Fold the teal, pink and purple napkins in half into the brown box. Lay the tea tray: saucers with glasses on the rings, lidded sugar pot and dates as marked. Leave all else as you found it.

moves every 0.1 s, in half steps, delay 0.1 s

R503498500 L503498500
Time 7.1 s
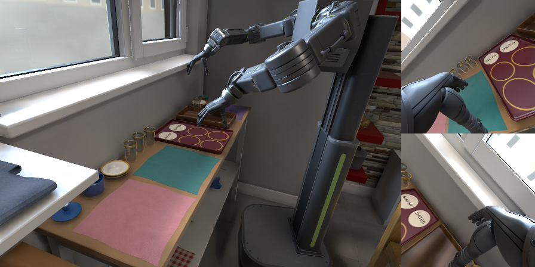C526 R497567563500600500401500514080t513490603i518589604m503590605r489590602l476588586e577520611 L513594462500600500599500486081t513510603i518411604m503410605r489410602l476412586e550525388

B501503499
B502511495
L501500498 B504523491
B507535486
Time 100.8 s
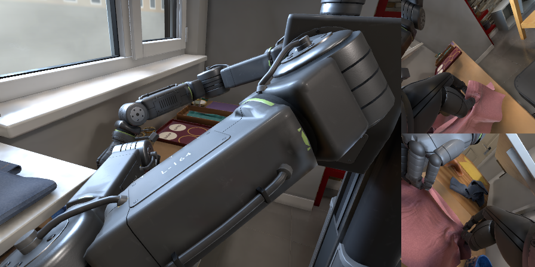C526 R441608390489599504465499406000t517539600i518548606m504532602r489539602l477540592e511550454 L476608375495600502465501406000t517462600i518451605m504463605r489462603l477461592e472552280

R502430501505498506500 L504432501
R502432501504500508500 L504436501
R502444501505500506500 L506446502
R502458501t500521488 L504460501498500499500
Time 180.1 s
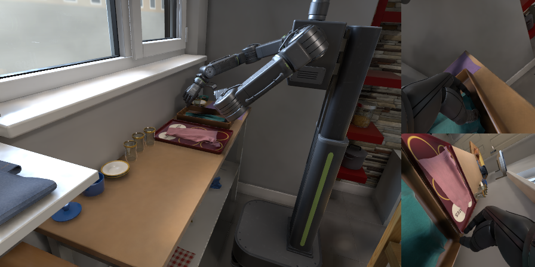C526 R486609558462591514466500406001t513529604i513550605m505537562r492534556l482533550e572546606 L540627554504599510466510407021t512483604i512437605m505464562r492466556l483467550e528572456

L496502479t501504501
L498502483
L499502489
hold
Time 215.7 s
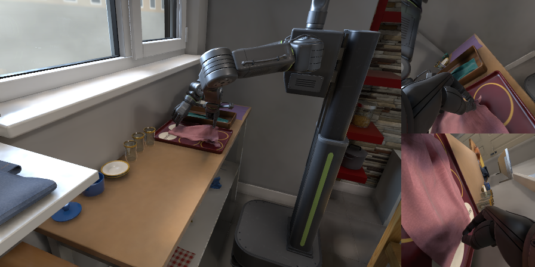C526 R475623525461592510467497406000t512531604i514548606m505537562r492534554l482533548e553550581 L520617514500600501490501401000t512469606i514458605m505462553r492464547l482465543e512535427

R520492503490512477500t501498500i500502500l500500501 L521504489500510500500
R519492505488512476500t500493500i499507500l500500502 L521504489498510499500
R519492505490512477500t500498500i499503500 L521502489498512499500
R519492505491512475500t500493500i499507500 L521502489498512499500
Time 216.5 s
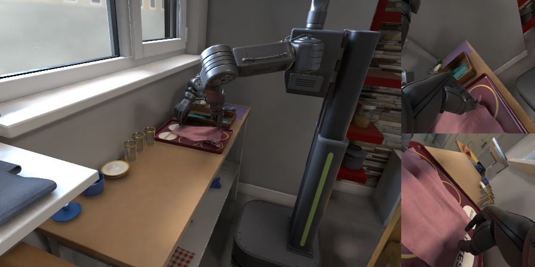C526 R481621526488599503453497412015t512520604i513559605m505537563r492534555l482533550e554550582 L525619510500600501477501403000t512469606i514458605m505462553r492464547l482465543e513534426

R513494503492508484500t500491500i500509500 L516502492e502506497
R509496502496506489500
L507500498500502500500
hold
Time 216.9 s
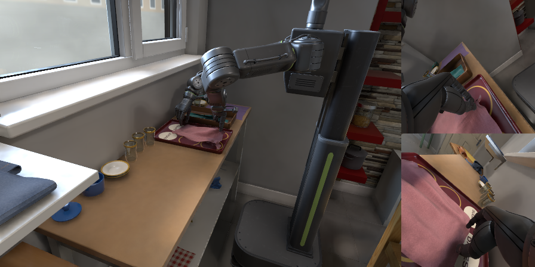C526 R482621526496600500450498414028t512512604i513567605m505537563r492534555l482533550e554550582 L527619509500600500475500403000t512469606i514458605m505462553r492464547l482465543e513535425

hold
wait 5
R502500501
hold
hold
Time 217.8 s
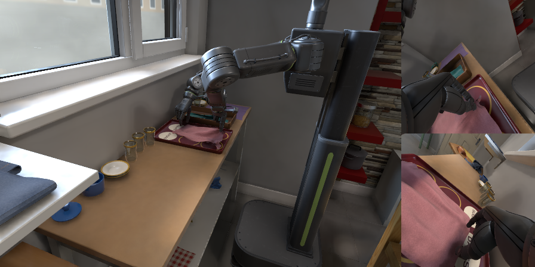C526 R482621526496600500450498414028t512511604i513567605m505537563r492534555l482533550e554550582 L527619508500600500474500403000t512469606i514458605m505462553r492464547l482465543e513534425

hold
R508502506498498499500t500501500
R513508513497496498500t500502500i500499500
R518516519496494495500t500501500
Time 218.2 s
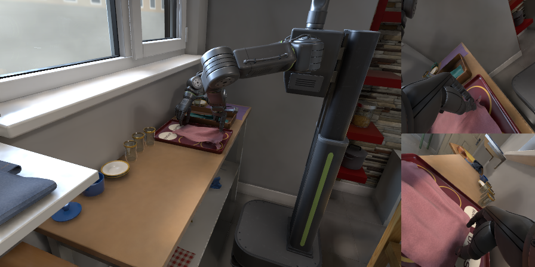C526 R483621527497600500450498413028t512512604i513567605m505537563r492534555l482533550e554551583 L527619508500600500474500403000t512469606i514458605m505462553r492464547l482465543e513534425

R520522520496492495500
R516524518e507516501
R511524511
R506520505
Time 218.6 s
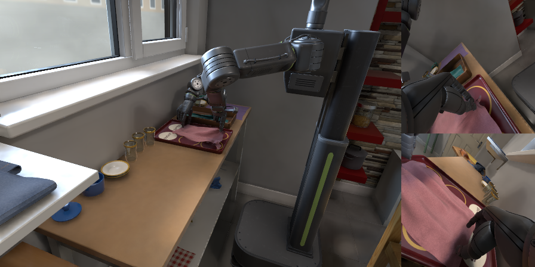C526 R485625529499600498453498412027t512512604i513567605m505537562r492534555l482533550e555553583 L527619508500600500474500403000t512469606i514458605m505462553r492464547l482465543e513535425

R504516501
hold
hold
hold
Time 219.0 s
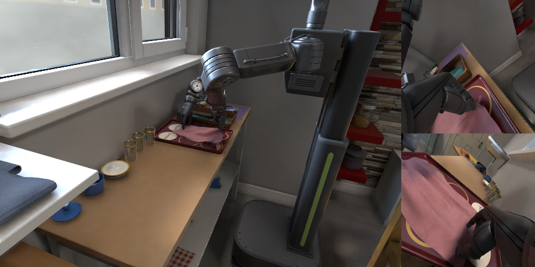C526 R485627530499600498453498412027t512512604i513567605m505537562r492534555l482533550e555554583 L527619508500600500474500403000t512469606i514458605m505462553r492464547l482465543e513535425

hold
hold
R503502500
hold
R503504500
R503504502
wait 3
Rt500505500i500495500
R503502500
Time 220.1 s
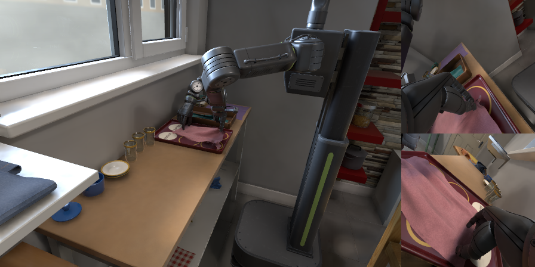C526 R485627530499600498453498412025t512513604i513564605m505537562r492534555l482533550e555555582 L527619508500600500474500403000t512469606i514458605m505462553r492464547l482465543e513535425

Ri500495500
Rt500504500i500495500
Rt500504500i499495500
Ri500495500
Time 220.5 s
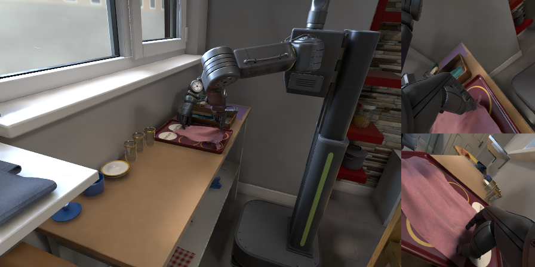C526 R485627530499600498453498412020t512515604i513560606m505537562r492534555l482533550e555555582 L527619508500600500474500403000t512469606i514458605m505462553r492464547l482465543e513535425

Rt500505500i500494500
Ri500494500
Rt500505500i500494500
Rt501505500i501493500
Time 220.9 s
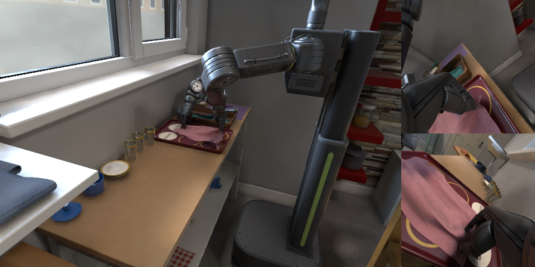C526 R485627529499600498453498412014t512519605i513554606m505537562r492534555l482533550e555555582 L527619508500600500474500403000t512469606i514458605m505462553r492464547l482465543e513534425

Rt501505500i501493500
Rt501505500i501493500
Rt500505500i501493499
Rt500505500i501492499
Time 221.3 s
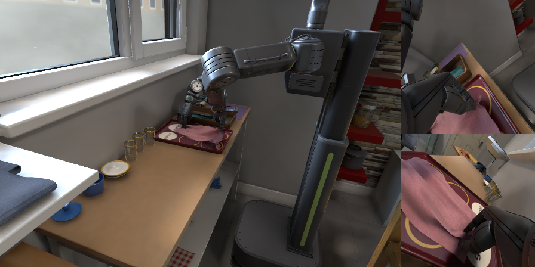C526 R485627529499600498453498412003t513525605i514546606m505537562r492534555l482533550e555555582 L527619508500600500474500403000t512469606i514458605m505462553r492464547l482465543e513534425

Rt500505500i501493499
Rt500506500
Rt500506500i501496499
Rt500507499i500497499
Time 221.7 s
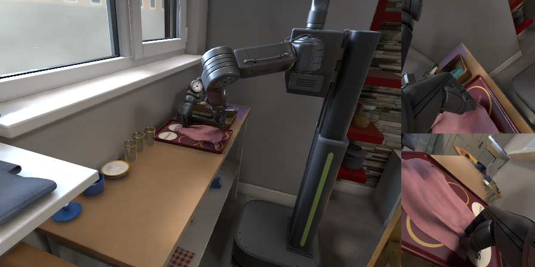C526 R485627530499600498453498412000t513528605i515541605m505537562r492534555l482533550e555555582 L527619508500600500474500403000t512469606i514458605m505462553r492464547l482465543e513534425

R503502500t500507498i501494498
Rt501513495i502487494m500500498r500500498l500500498
Rt502519492i504481490m500500497l501500498
Rt502520492i504480490r500500497
Rm500500497l501500498
R503502502r500500498
Ri504481490m501500497r500500498l500500498
Rr500500498l500500498
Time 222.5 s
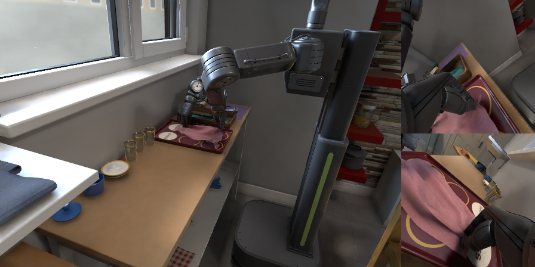C526 R485627529499600498453498412000t513529605i514540605m505537558r492534552l483533547e555555582 L527619508500600500474500403000t512469606i514458605m505462553r492464547l482465543e513534425

Rm500500497r500500498
Rr500500498l500500498
Rm500500498r500501498
Rm500500498l500501498
Rm500501498r500501499
Rr500501499 L503498502
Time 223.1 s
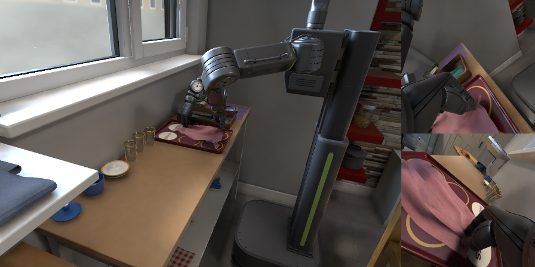C526 R485627530499600498453498412000t513529605i514541605m505538553r492535548l482534543e556555582 L527619508500600500475500403000t512469606i514458605m505462553r492464547l482465543e513534425

R503498500500500503500l500501499
R503492500502500504500 L503496502
R503484500504498505500r499501499 L503492502
R501476498504496508500 L503490502
R501468498505496509500 L503488502
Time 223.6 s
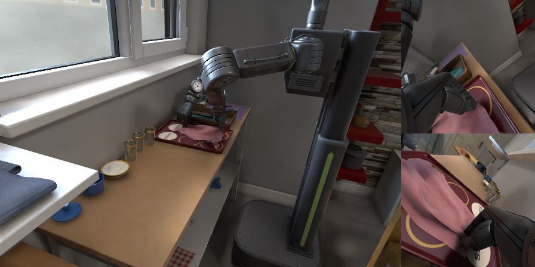C526 R485626529497600499454498411000t513529605i514541605m505538553r492536547l482535543e555553584 L527619509500600500474500403000t512469606i514458605m505462553r492464547l482465543e513534425

R502464497506496512500 L504486501
R502460497506496512500 L504486501
R501458496507496513500 L504482501
R499454494507494513500 L504476501501502498500
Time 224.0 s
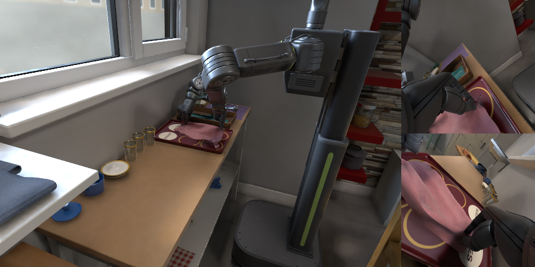C526 R485621529491600502456498410000t513529605i514541605m505538553r491536547l482535542e555549587 L527617509500600500475500403000t512469606i514458605m505462553r492464547l482465543e513533424

R499450492509494515500e493456509 L503466500e507492485
R497444488508494516500e491452508 L501456496504504498500e511490476
R495440486508494516500e491448505 L499448494506504499500
R495436484509492517500 L501444493507506498500
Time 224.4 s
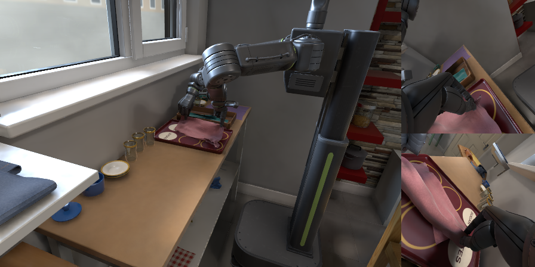C526 R484614528483598506459499409000t513529605i514541605m505538553r491536547l482535542e554541588 L527612508501600501473502404000t512469606i514458605m505462553r492464547l482465543e514531421

R494434482509492517500 L501440493507504498500
R494434482508492519500 L501438493507506498500
R494432482508494519500 L499436492507504498500
R494432485508494519500 L499434492507504498500
